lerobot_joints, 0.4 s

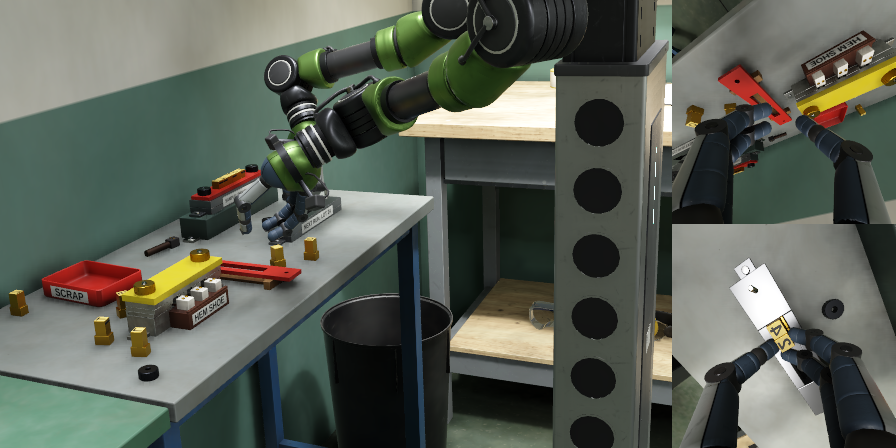R joints -4 9 67 28 -106 27, 457 -123 49, 9 16 -98, 89 -45 1, 4, tips 0 -13 145, 12 13 146, -12 3 145. L joints -31 -33 104 -70 -59 -49, 362 199 111, 57 -4 -82, 48 83 29, 26, tips 0 22 145, 12 -21 147, -12 -21 146. Torso joints 833. Base. Camera -311 1343 519, 41 -86 -30, -91 -41 -6
{"right_j1.pos": -4.1, "right_j2.pos": 9.1, "right_j3.pos": 66.6, "right_j4.pos": 27.7, "right_j5.pos": -105.6, "right_j6.pos": 27.3, "right_grip.pos": 3, "right_thumb_x.pos": 0.0, "right_thumb_y.pos": -13.1, "right_thumb_z.pos": 144.7, "right_index_x.pos": 11.5, "right_index_y.pos": 12.8, "right_index_z.pos": 146.4, "right_middle_x.pos": -11.5, "right_middle_y.pos": 2.7, "right_middle_z.pos": 145.0, "left_j1.pos": -30.8, "left_j2.pos": -33.1, "left_j3.pos": 104.3, "left_j4.pos": -70.2, "left_j5.pos": -59.5, "left_j6.pos": -49.5, "left_grip.pos": 20, "left_thumb_x.pos": 0.0, "left_thumb_y.pos": 21.6, "left_thumb_z.pos": 145.0, "left_index_x.pos": 11.5, "left_index_y.pos": -21.5, "left_index_z.pos": 146.5, "left_middle_x.pos": -11.5, "left_middle_y.pos": -20.9, "left_middle_z.pos": 146.2, "t1.pos": 832.8, "forward.pos": 0.0, "left.pos": 0.0, "turn_left.pos": 0.0}

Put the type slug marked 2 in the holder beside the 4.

{"right_j1.pos": -4.1, "right_j2.pos": 8.8, "right_j3.pos": 67.6, "right_j4.pos": 27.8, "right_j5.pos": -106.2, "right_j6.pos": 27.6, "right_grip.pos": 7, "right_thumb_x.pos": 0.0, "right_thumb_y.pos": -16.1, "right_thumb_z.pos": 144.9, "right_index_x.pos": 11.5, "right_index_y.pos": 15.5, "right_index_z.pos": 146.5, "right_middle_x.pos": -11.5, "right_middle_y.pos": 5.5, "right_middle_z.pos": 145.3, "left_j1.pos": -30.8, "left_j2.pos": -23.9, "left_j3.pos": 101.3, "left_j4.pos": -44.1, "left_j5.pos": -62.5, "left_j6.pos": -47.6, "left_grip.pos": 21, "left_thumb_x.pos": 0.0, "left_thumb_y.pos": 21.6, "left_thumb_z.pos": 144.9, "left_index_x.pos": 11.5, "left_index_y.pos": -21.4, "left_index_z.pos": 146.6, "left_middle_x.pos": -11.5, "left_middle_y.pos": -20.2, "left_middle_z.pos": 146.4, "t1.pos": 832.8, "forward.pos": 0.1, "left.pos": -0.1, "turn_left.pos": 0.0}
